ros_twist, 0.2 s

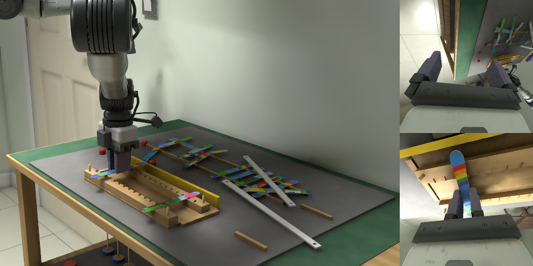R 54 -190 54, 0 0 -100, 28 -96 0, 17. L 223 330 235, 10 -38 -92, 22 -89 40, 94. Base. Camera -268 -1322 492, 41 87 -29, 91 -42 1

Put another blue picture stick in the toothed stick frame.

right_twist: {linear: {x: 0.000, y: 0.000, z: -0.030}, angular: {x: 0.00, y: 0.00, z: 0.00}}
right_gripper: {position: 0.014}
left_twist: {linear: {x: 0.000, y: 0.000, z: 0.000}, angular: {x: 0.00, y: 0.00, z: 0.00}}
left_gripper: {position: 0.094}
cmd_vel: {linear: {x: 0.000, y: 0.000}, angular: {z: 0.00}}
